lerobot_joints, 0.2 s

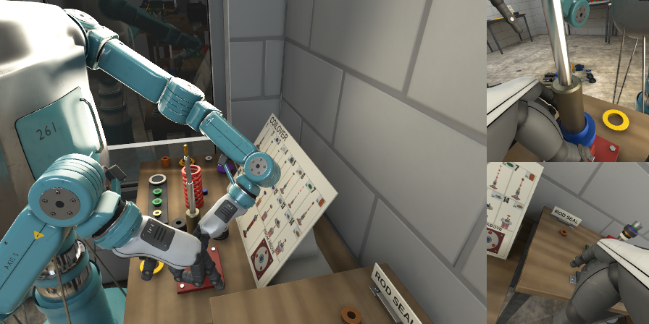R joints 17 17 -5 134 17 -102 23, 439 -220 920, 0 14 -99, 100 -4 0, 72, tips 15 -12 123, 16 105 124, 6 44 74. L joints 68 -3 -79 36 108 -87 -64, 403 -21 806, -51 16 -85, 30 95 0, 34, tips 15 -13 125, 14 -79 125, 6 -44 63. Torso joints 302. Base. Camera 573 -535 1329, -10 85 -51, 99 12 0
{"right_j1.pos": 16.7, "right_j2.pos": 16.6, "right_j3.pos": -4.9, "right_j4.pos": 133.6, "right_j5.pos": 17.2, "right_j6.pos": -101.9, "right_j7.pos": 23.1, "right_grip.pos": 75, "right_thumb_x.pos": 15.1, "right_thumb_y.pos": -12.3, "right_thumb_z.pos": 123.0, "right_index_x.pos": 15.6, "right_index_y.pos": 105.5, "right_index_z.pos": 123.8, "right_middle_x.pos": 6.1, "right_middle_y.pos": 44.0, "right_middle_z.pos": 74.0, "left_j1.pos": 67.5, "left_j2.pos": -3.2, "left_j3.pos": -79.0, "left_j4.pos": 36.0, "left_j5.pos": 108.3, "left_j6.pos": -87.3, "left_j7.pos": -64.3, "left_grip.pos": 35, "left_thumb_x.pos": 14.8, "left_thumb_y.pos": -13.0, "left_thumb_z.pos": 124.5, "left_index_x.pos": 14.1, "left_index_y.pos": -79.4, "left_index_z.pos": 125.3, "left_middle_x.pos": 6.4, "left_middle_y.pos": -44.3, "left_middle_z.pos": 63.2, "t1.pos": 302.2, "forward.pos": 0.0, "left.pos": 0.0, "turn_left.pos": 0.0}

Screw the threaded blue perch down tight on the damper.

{"right_j1.pos": 16.7, "right_j2.pos": 16.6, "right_j3.pos": -4.9, "right_j4.pos": 133.6, "right_j5.pos": 17.1, "right_j6.pos": -101.9, "right_j7.pos": 23.1, "right_grip.pos": 75, "right_thumb_x.pos": 15.0, "right_thumb_y.pos": -12.0, "right_thumb_z.pos": 123.1, "right_index_x.pos": 15.8, "right_index_y.pos": 105.6, "right_index_z.pos": 124.2, "right_middle_x.pos": 6.1, "right_middle_y.pos": 44.0, "right_middle_z.pos": 73.8, "left_j1.pos": 67.6, "left_j2.pos": -3.0, "left_j3.pos": -79.0, "left_j4.pos": 36.2, "left_j5.pos": 108.2, "left_j6.pos": -87.2, "left_j7.pos": -64.1, "left_grip.pos": 20, "left_thumb_x.pos": 15.3, "left_thumb_y.pos": -23.5, "left_thumb_z.pos": 123.0, "left_index_x.pos": 15.6, "left_index_y.pos": -68.4, "left_index_z.pos": 123.8, "left_middle_x.pos": 6.5, "left_middle_y.pos": -44.4, "left_middle_z.pos": 63.1, "t1.pos": 302.2, "forward.pos": -0.1, "left.pos": 0.0, "turn_left.pos": 0.0}
